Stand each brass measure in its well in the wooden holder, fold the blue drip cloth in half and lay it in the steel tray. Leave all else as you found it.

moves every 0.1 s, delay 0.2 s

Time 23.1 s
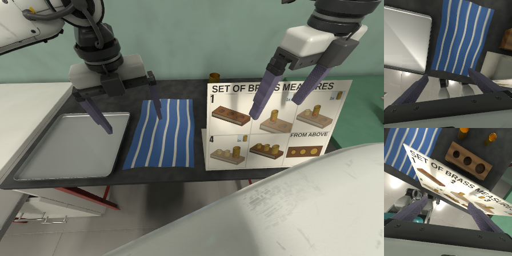C552 R555562314500600500592500539128e622502282 L460577313500600500592500539128e404520264

hold
R500497500 L500497500
R500490500e500491500 L500490500e500491500
R500482500e500482500 L500482500e500482500
R500477500e500477500 L500476500e500477500
R500475500e499476499 L500475500e500476500
R500476500e499478499 L500477500e500478500
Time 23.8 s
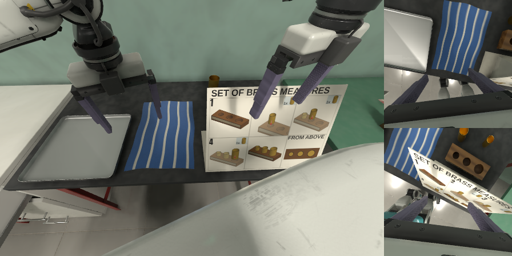C552 R555561314500600500592500539128e622501282 L460576313500600500592500539128e404519264

R500481500e500481500 L500481500e500481500
R500488500e501484502 L500488500e499484500
hold
hold
hold
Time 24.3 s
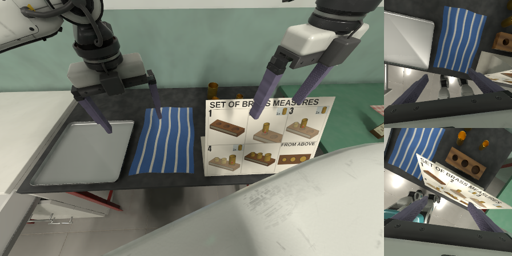C552 R555562314500600500592500539128e622502282 L460577313500600500592500539128e404520264

hold
R500499500
B499500502
B497500512
B492500526
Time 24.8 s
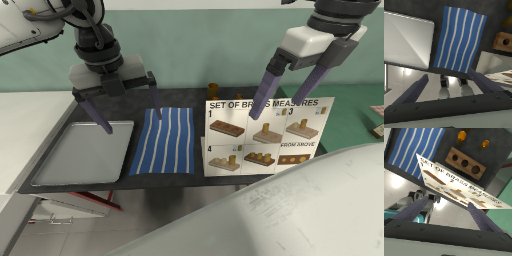C552 R555562314500600500592500539128e622502282 L460577313500600500592500539128e404520264

B488500541
R499499499 L499499498 B484499553
B481499563
R499500500 B479499569
B479499571
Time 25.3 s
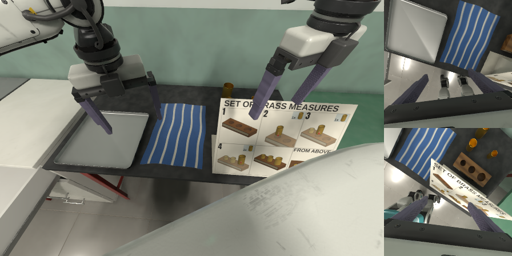C552 R554562314500600500592500539128e622502282 L460577312500600500592500539128e404520264

L499500500 B479498569
B481498563
L501500500 B484499554
B487500543
B491500530
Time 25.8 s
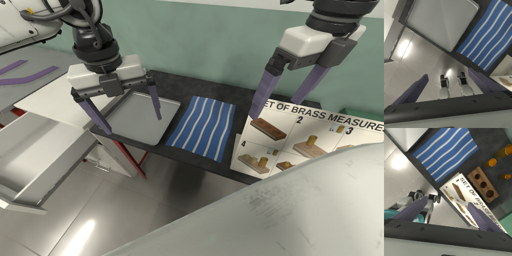C552 R554562314500600500592499539128e622501282 L460577313500600500592500539128e404520264

R501500500 L501500501 B496500515
R502500500 B505500503
B520500499
B536500499
B547500500
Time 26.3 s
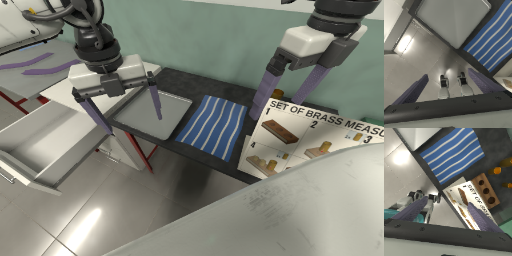C552 R554562314500600501592500539128e621502283 L460576313500600500592500539128e403520265

B552500500
B550500500
B541500500
B526500500
B510500498
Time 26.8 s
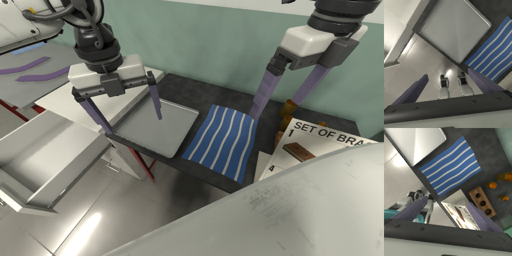C552 R555562314500600500592500539128e622502281 L460577313500600500592500539128e404520263

B502500488
B504500472
L501500501 B511499455
R501501502 L501501503 B515499443
B517499438
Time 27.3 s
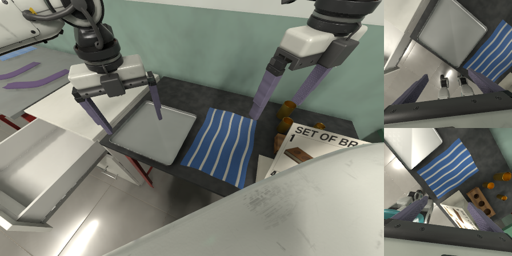C552 R555562314500600500592499539128e622502282 L460577313500600500592500539128e404520265

R501500499 B516499441
B513500450
B509500464
B505500482
L499500499
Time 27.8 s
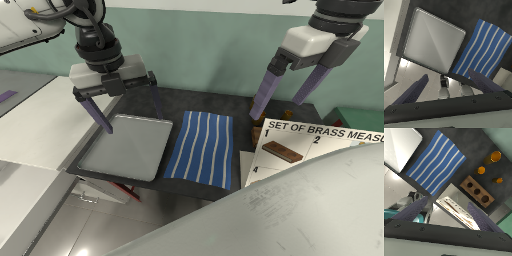C552 R555562314500600500592500539128e622502281 L461577313500600500592500539128e404520264

R499500500
hold
hold
hold
hold
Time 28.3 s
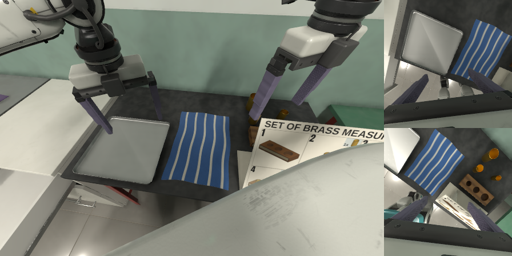C552 R555562314500600500592500539128e622502282 L461577313500600500592500539128e404520264

R501500501500501500500
R502500504501503500500
R505500507501505501500
R507500510501507502500e504505496
R510500513502510502500e505505494
R512501516502512502500e506507494
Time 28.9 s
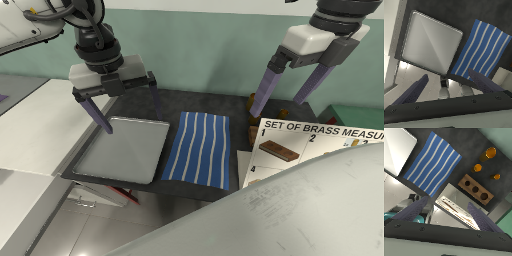C552 R557562317499600501595501532128e623504281 L461577313500600500592500539128e404520264

R515502518502514502500e507509494
R518503520502516502500e507510494
R520504521502518503500e507513495
R522507522502519503500e508515494
R524510523501520502500
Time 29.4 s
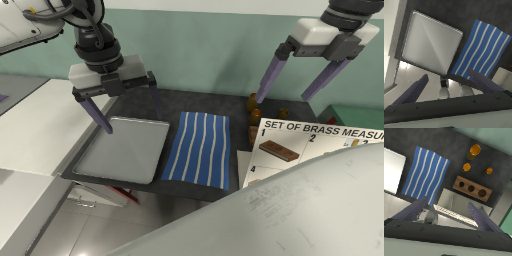C552 R565563327495600506600505505128e627510278 L461577313500600500592500539128e404520264

R525512523501521502500
R526514522501522502500e506520498
R527517521500522502500e504521501
R527521521499521501500e503522503
R525524521499521500500e501521506
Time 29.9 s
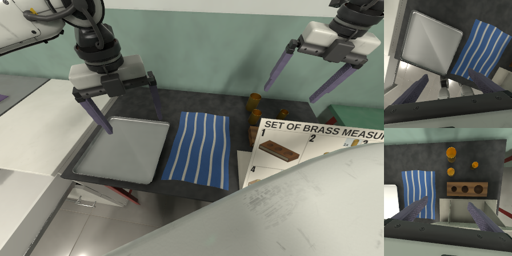C552 R579570339492599509593510465128e631520277 L461577313500600500592500539128e404520264

R523525520498521499500e500520508
R522526518498520498500e499519511
R521527518498519497500e496517512
R519527518498518495500
R517526517498517494500
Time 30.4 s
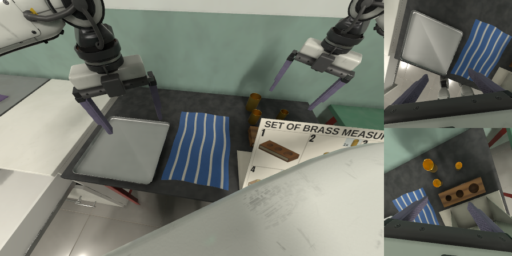C552 R591584350497600507573507432128e630531281 L460577313500600500592500539128e404520264

R516523517499516493500e493510514 Le500500499
R517520516500515492500e493505515
R517516518501514491500e491503515 Le500500499
R516514516501513490500e491503517
R517508517502512489500e491500516
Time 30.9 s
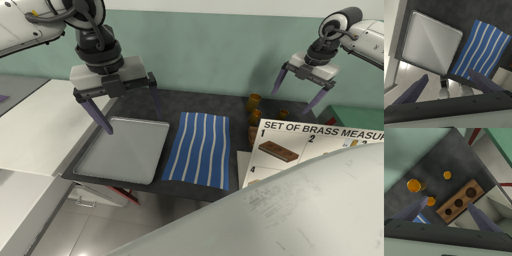C552 R601597360512599504549498413128e625537290 L461577313500600500592500539128e404520264

R517505516503511489500e491499514
R518501515504510489500e492497513
R518497514504510489500e492495512
R517494514504509489500e492494511
R516493513504507490500e492494509 Le501499500
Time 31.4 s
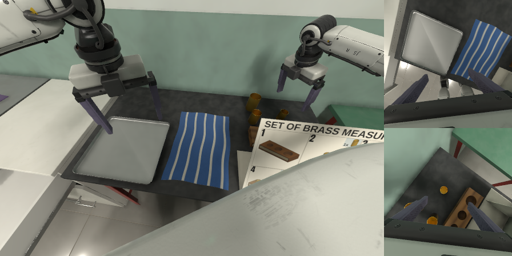C552 R610599369532595505529495404128e620536297 L461577313500600500592500539128e404520264

R515492512504506491500e494495506
R514490510504506492500e494495505
R512491508504505494500e495493504
R509493506503503495500e497495503
R506495504502502496500e498496501
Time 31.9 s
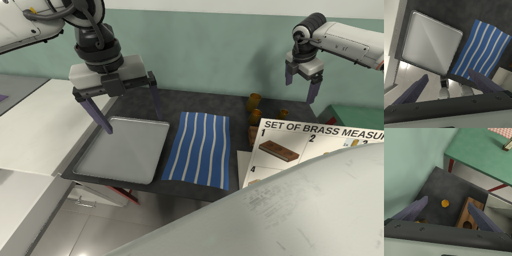C552 R618594375547588506516498401128e616532302 L461577313500600500592500539128e404519264

R504497502e499498501
R502498501501501499500
hold
hold
R500512500500499500486
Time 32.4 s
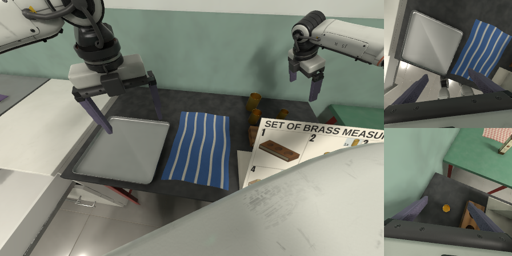C552 R620592376551586507513500401128e616531302 L460576313500600500592500539128e404519264

R500526500500499500460
R500540499499500500460
R499548499500500500460
R499549499500500500461
R500545500500500500476
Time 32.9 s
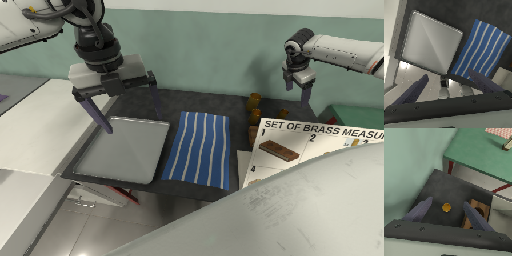C552 R620608376551586507514500401082e615535303 L461576313500600500592500539128e404519264

R500536500
R500528500
R500523499
R499520499
R500511500
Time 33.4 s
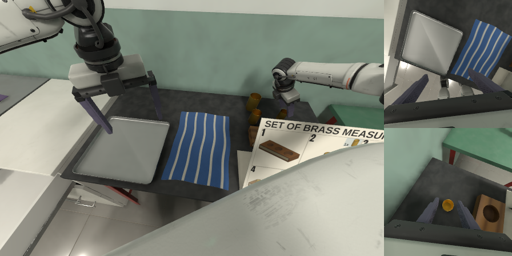C552 R620627375551585507514500401058e611540306 L461576313500600500592500539128e404519264

R500503500
R500500500
R500500500500500500462
hold
hold
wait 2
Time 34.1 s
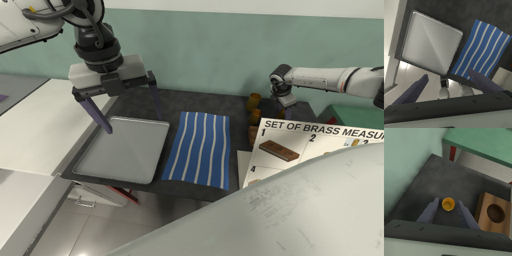C552 R620630375551586507514500401049e610541307 L461576313500600500592500539128e404519264

hold
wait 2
R500489500
R497479498500501500500
R485476485500509500500
R471480472500518500500
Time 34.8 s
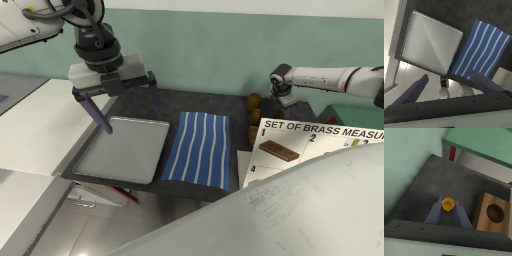C552 R620627375551586507514500401036e612540306 L461576313500600500592500539128e404519264

R461484463500525500500e494495506
R455487457499529500500e492495507
R452487455499530500500e491497508
R453488456499529500500
R457490461499526500500
